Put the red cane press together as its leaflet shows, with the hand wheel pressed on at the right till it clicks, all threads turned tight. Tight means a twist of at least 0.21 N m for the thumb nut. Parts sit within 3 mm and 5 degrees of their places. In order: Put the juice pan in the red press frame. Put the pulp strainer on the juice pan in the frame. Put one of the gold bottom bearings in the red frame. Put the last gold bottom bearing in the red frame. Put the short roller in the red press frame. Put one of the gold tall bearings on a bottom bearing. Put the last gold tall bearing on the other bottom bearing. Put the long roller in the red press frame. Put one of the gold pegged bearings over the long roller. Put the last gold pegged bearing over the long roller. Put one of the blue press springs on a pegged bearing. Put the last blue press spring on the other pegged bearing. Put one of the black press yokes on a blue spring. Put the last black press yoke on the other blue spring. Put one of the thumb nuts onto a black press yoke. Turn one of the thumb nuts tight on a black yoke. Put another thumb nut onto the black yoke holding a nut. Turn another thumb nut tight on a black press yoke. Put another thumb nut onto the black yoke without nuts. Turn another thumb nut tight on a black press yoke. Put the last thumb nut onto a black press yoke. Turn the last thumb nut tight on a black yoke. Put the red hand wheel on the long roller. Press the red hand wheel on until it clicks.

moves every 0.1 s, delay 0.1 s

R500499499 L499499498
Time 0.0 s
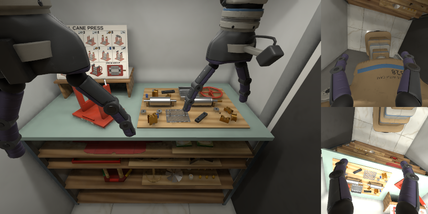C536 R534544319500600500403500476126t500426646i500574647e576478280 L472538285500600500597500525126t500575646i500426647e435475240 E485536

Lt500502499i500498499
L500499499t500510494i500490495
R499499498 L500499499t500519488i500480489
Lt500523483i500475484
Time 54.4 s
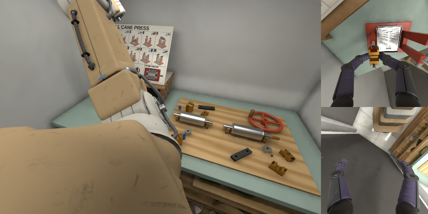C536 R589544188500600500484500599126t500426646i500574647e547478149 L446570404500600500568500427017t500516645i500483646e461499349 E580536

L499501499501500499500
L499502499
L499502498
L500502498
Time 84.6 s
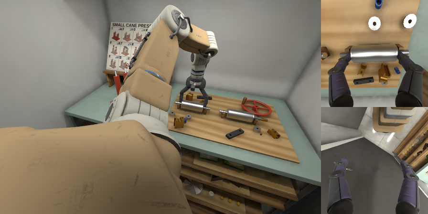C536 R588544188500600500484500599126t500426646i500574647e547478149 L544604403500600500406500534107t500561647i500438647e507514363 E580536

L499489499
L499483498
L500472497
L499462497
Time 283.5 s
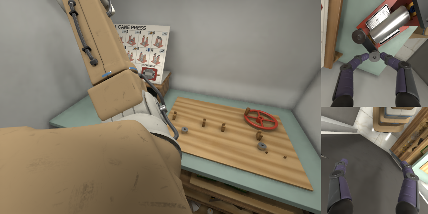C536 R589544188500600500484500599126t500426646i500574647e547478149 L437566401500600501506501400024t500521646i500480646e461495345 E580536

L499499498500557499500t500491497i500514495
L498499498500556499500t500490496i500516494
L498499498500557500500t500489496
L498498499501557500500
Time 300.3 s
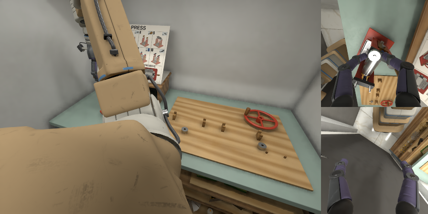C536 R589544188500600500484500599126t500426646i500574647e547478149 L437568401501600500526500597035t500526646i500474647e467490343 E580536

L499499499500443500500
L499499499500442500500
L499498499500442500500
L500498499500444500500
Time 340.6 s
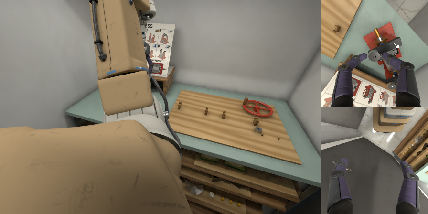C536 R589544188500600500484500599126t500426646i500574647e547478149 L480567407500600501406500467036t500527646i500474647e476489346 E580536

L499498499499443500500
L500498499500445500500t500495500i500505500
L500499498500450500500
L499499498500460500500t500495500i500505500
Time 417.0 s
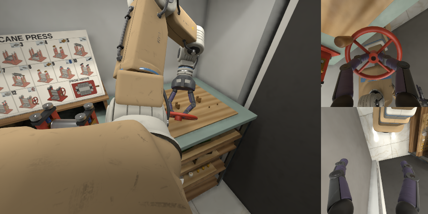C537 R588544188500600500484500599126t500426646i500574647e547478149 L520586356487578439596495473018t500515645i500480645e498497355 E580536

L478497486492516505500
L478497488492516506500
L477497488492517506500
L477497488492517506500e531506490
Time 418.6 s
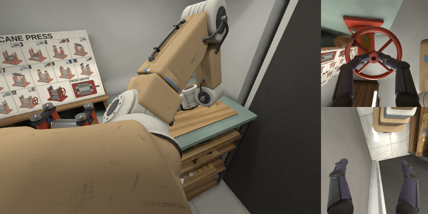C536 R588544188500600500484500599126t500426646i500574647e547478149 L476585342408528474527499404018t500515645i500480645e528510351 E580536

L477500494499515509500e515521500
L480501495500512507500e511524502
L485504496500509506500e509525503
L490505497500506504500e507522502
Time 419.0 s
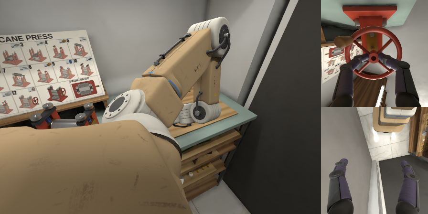C536 R588545188500600500484500599126t500426646i500574647e547478149 L467585341402516493507500400018t500515645i500480645e533520352 E580536

L495503498
L498500498
hold
hold
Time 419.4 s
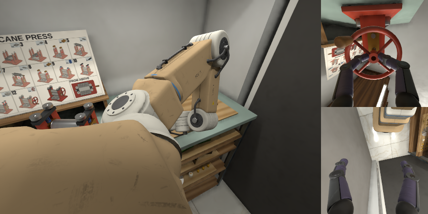C536 R588544188500600500484500599126t500426646i500574647e547478149 L463587340401512501499500400018t500515645i500481645e535526353 E580536

hold
L498498499
L496497499
L494497499
L494498499
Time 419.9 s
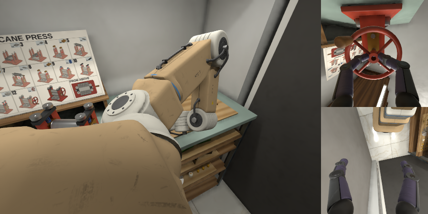C536 R588544188500600500484500599126t500426646i500574647e547478149 L462587340401512500500500400018t500515645i500481645e534525353 E580536

L495498499501500501500
L496497500
L495497500500499500500
L495498499500499500500
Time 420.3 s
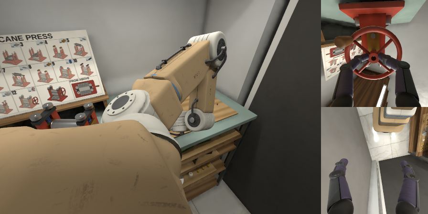C536 R588544188500600500484500599126t500426646i500574647e547478149 L460587341401511500500500400018t500515645i500481645e533526354 E580536

L495498499
L495498499
L495498498
L494498498
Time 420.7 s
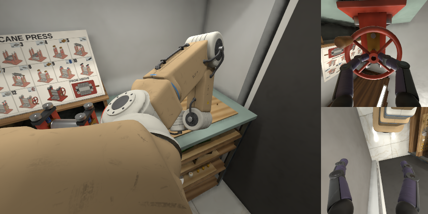C536 R588544188500600500484500599126t500426646i500574647e547478149 L458587341401511499501500400018t500515645i500481645e532527355 E580536

L494498499
L494497499
L494497499
L493498499t500475487i500542473
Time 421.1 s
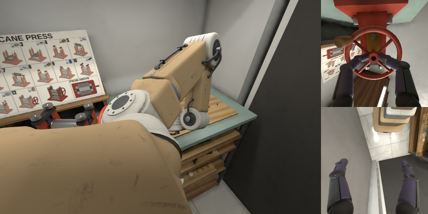C536 R588544188500600500484500599126t500426646i500574647e547478149 L456587341401511499501500400018t500515645i500481645e531527356 E580536

L493498499
L494498499
L494498499
L494498499
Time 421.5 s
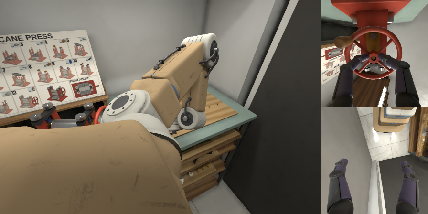C536 R588544188500600500484500599126t500426646i500574647e547478149 L454587341401511499501500400018t500516645i500481645e529528357 E580536

L493497499
L494497499
L495498498
hold
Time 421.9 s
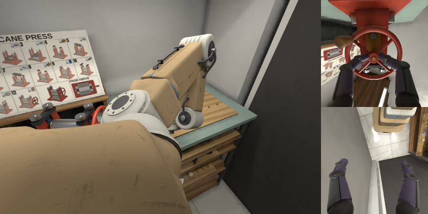C536 R588544188500600500484500599126t500426646i500574647e547478149 L452587341401511499501500400018t500516645i500481645e528528358 E580536

hold
L497497499
hold
L499498499
hold
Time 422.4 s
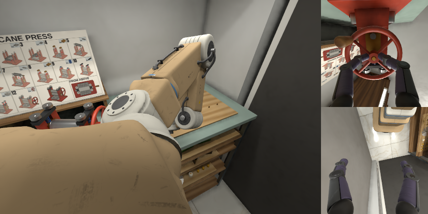C536 R588544188500600500484500599126t500426646i500574647e546478149 L451587341401511499501500400018t500516645i500481645e528528358 E580536

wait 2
Lt500478489i500537478
Lt500490496i500517493
Lt500501500i500499500
Lt500503500i500497500
L499499498t500503500i500497500
Li500498500
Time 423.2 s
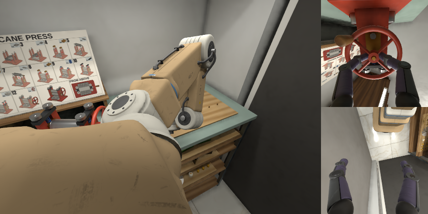C536 R588544188500600500484500599126t500426646i500574647e547478149 L452587341401511499501500400023t500518645i500478645e528528358 E580536

hold
L502499499t500501500
L505498499
L508497500
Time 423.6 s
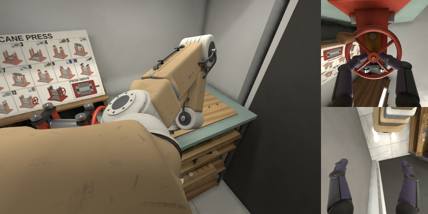C536 R588544188500600500484500599126t500426646i500574647e547478149 L452587341401511499501500400027t500520645i500476645e528528358 E580536

L511497501
L509497501t500503500i500501500
Lt500504501i500500501
Lt500504501i500499501
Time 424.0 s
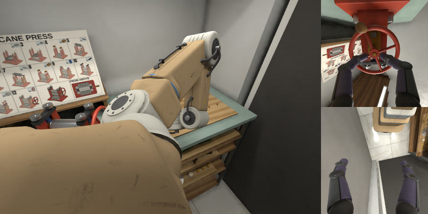C536 R588544188500600500484500599126t500426646i500574647e547478149 L456586341401511500501500400029t500522645i500477645e530526357 E580536

Lt500498501i500501501
Lt500496500i500509500
Lt500495500i500510500
Lt500495500i500505500
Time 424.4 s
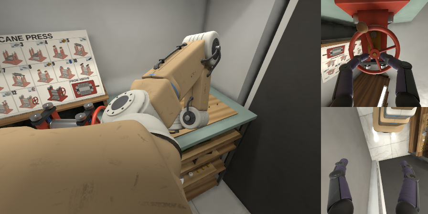C536 R588544188500600500484500599126t500426646i500574647e547478149 L456586341401511499501500400025t500521646i500480646e530526356 E580536

Lt500495500i500504500
Lt500499500
Lt500493497i500513496
Lt500497499i500503499
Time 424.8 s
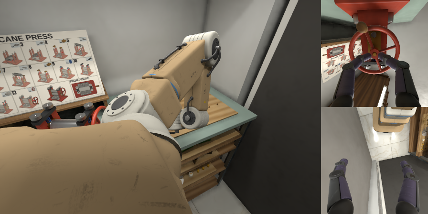C536 R588544188500600500484500599126t500426646i500574647e547478149 L456586341401511499501500400015t500517646i500485646e530526356 E580536

Lt500491497i500510496
Lt500502502i500494502
hold
Li500493503
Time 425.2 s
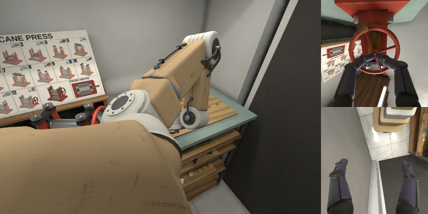C536 R588544188500600500484500599126t500426646i500574647e547478149 L456586341401511499501500400004t500512645i500491645e530526356 E580536

hold
hold
L497499499
L494499499
L493499499
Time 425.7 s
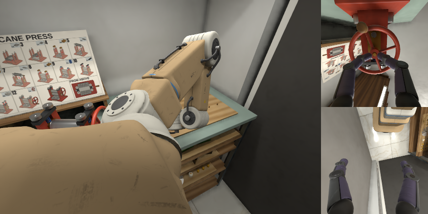C536 R588544188500600500484500599126t500426646i500574647e547478149 L456586341401511500501500400012t500515646i500486647e530526357 E580536

L492498499
L492498498
L491498498
L491498498
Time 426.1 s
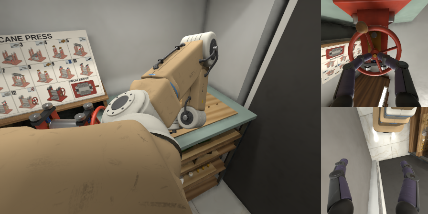C536 R588544188500600500484500599126t500426646i500574647e546478149 L454586341401511500500500400012t500515646i500486646e528527358 E580536

L490498498
hold
Lt500499500i500501501
Lt500495498i500506498
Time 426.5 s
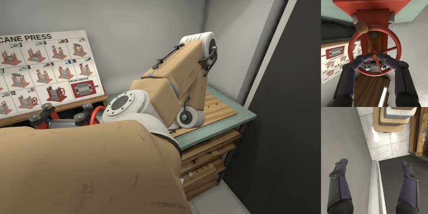C536 R587544188500600500484500599126t500426646i500574647e545478149 L453586341401511500500500400012t500515646i500486645e527527358 E580536

Lt500492497i500511496
Lt500489496i500515494
L494498499t500487495i500520492
L498498498t500486494i500523490
L500498498t500490496i500518493
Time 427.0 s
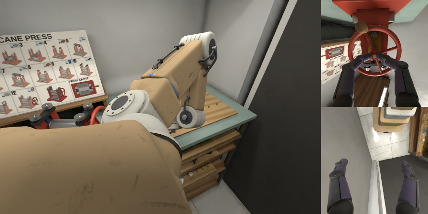C536 R587544188500600500484500599126t500426646i500574647e545478149 L453586341401511500500500400010t500513645i500486645e527527358 E580536

L502498498t500499499i500507498
L503498498t500514501i500489501
L504499498t500517501i500486501
L503499499t500516501i500484501
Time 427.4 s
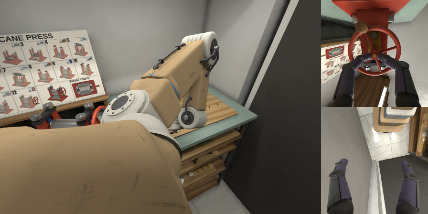C536 R588544188500600500484500599126t500426646i500574647e547478149 L455586341401511500500500400019t500518645i500483646e530527357 E580536

Lt500507501i500491501
Lt500501500i500497500
hold
L499498499499500500500i500501500
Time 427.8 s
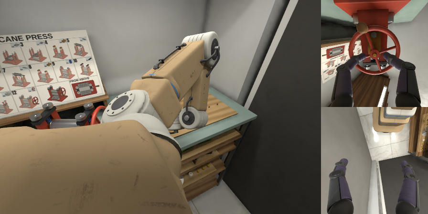C536 R588544188500600500484500599126t500426646i500574647e547478149 L455586341401511500501500400041t500529646i500471647e530527357 E580536

L499498499491500500500
L500499499481500500500
L500499499476500500500
L500499499476500500500
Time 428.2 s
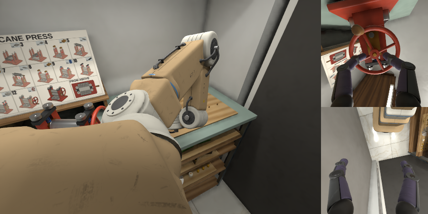C536 R588544188500600500484500599126t500426646i500574647e547478149 L456586341401511498501486401040t500529646i500472647e529526357 E580536

L497499499483500500500
L492498499
L490498499
L490499499
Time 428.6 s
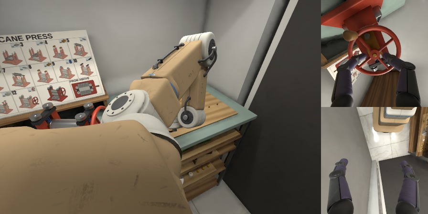C536 R588544188500600500484500599126t500426646i500574647e547478149 L454586341401509495501462407040t500529646i500472647e528527358 E580536

L492499499
L494499499500500500500t500497500i500504500
Lt500495500i500505500
L498498499i500505500
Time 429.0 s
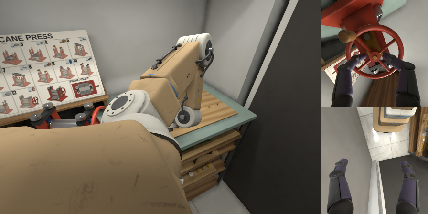C536 R588544188500600500484500599126t500426646i500574647e547478149 L451586341401509495501462407039t500528646i500473647e526528359 E580536

Lt500496500i500505500
Lt500496500i500505500
Lt500496500i500505500
Lt500496500i500505500
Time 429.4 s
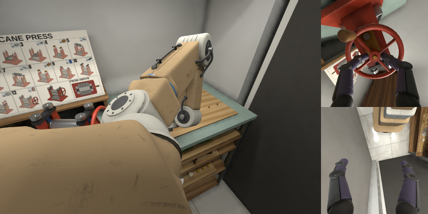C536 R588544188500600500484500599126t500426646i500574647e547478149 L451586341401509495501462407026t500522646i500479647e526528359 E580536

Lt500497499i500505498
Lt500485494i500523490
Lt500474487i500538479
Lt500469483i500543472
Li500542473
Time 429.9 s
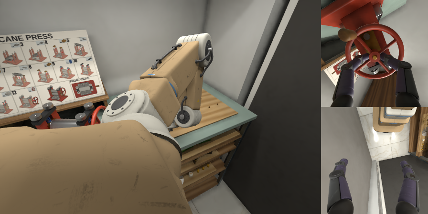C536 R588544188500600500484500599126t500426646i500574647e547478149 L451586342401509495501462407021t500520645i500482646e526528359 E580536

Lt500470484i500543473
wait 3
L502499499
L503499499
L504499498
L500499499
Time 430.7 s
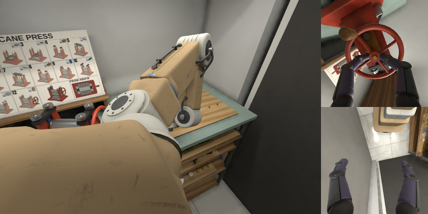C536 R588544188500600500484500599126t500426646i500574647e547478149 L451586342401509496501462407020t500519645i500482646e527528359 E580536

hold
hold
hold
hold
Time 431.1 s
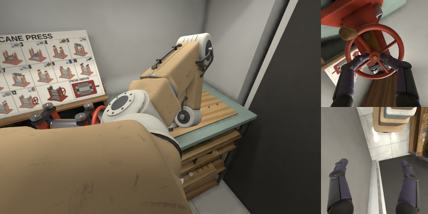C536 R588544188500600500484500599126t500426646i500574647e547478150 L451586342401509496501462407020t500519645i500483646e526528359 E580536

hold
Lt500471486i500541475
Lt500486495i500522491
Lt500501500i500500501
Lt500502500i500498500
Lt500504500i500496500
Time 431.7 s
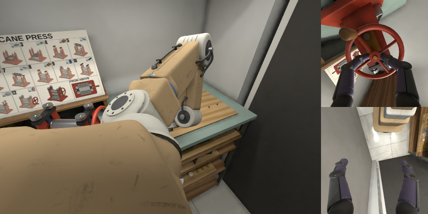C536 R588544188500600500484500599126t500426646i500574647e547478149 L451586342401509495501462407023t500521645i500482646e526528359 E580536

Li500496499
Lt500502500
Li500496500
Lt500501500
L502498499t500502501i500497501
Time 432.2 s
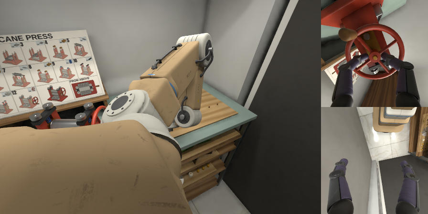C536 R588544188500600500484500599126t500426646i500574647e547478149 L451586342401509495501462407030t500524645i500477646e526528359 E580536

L507498499
L513499498
L518499498
L519497499
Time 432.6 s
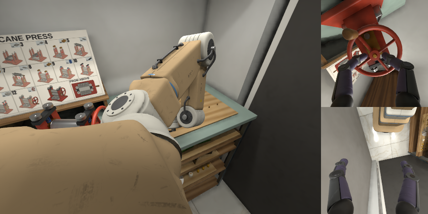C536 R588544188500600500484500599126t500426646i500574647e547478149 L454586341401510495501462407035t500526646i500475647e528527358 E580536

L518493500
L518490499
L521487498
L522487499
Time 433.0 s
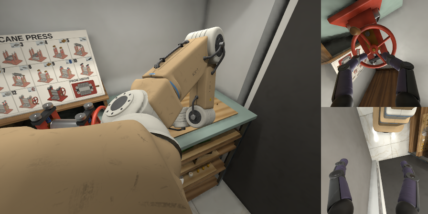C536 R588544188500600500484500599126t500426646i500574647e547478149 L463584341401510495501462407035t500526646i500474647e532523354 E580536

L520489499
L515491499
L510493499
L505495498
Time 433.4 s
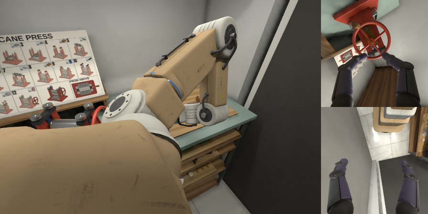C536 R588544188500600500484500599126t500426646i500574647e547478149 L471580341401510496500462407035t500526646i500474647e536518349 E580536

hold
hold
L499499499
hold
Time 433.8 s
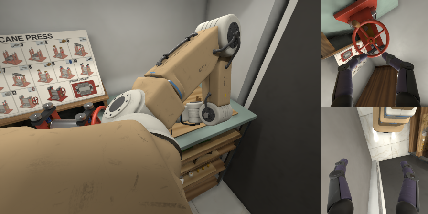C536 R588544188500600500484500599126t500426646i500574647e547478149 L473579341401509495501462407035t500526646i500474647e537517348 E580536

hold
L499499499
hold
hold
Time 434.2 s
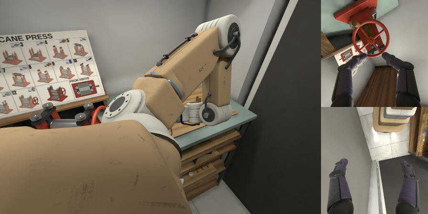C536 R588544188500600500484500599126t500426646i500574647e547478149 L473579341401509495501462407035t500526646i500474647e537517348 E580536

L499499499
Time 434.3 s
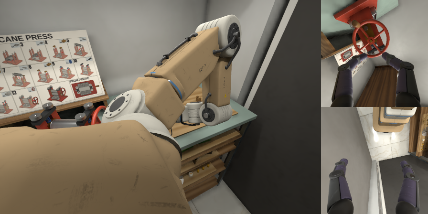C536 R588544188500600500484500599126t500426646i500574647e547478149 L473579341401509495501462407035t500526646i500474647e537517348 E580536

done
